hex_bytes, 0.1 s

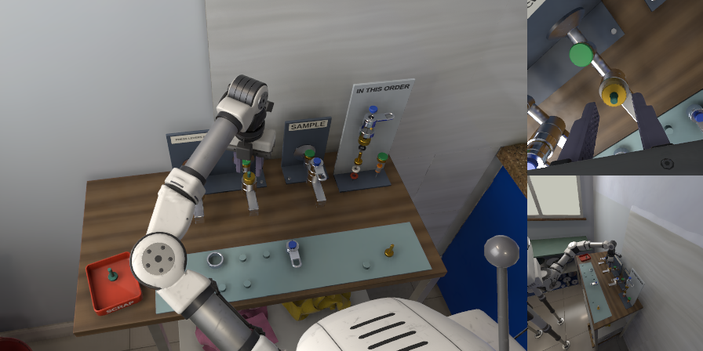R -12 788 686, 1 100 0, 97 -1 -25, 37. Base. Camera 924, 2 76 64, 100 -3 0

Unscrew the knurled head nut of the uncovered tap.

800803853800800800AA9800800800
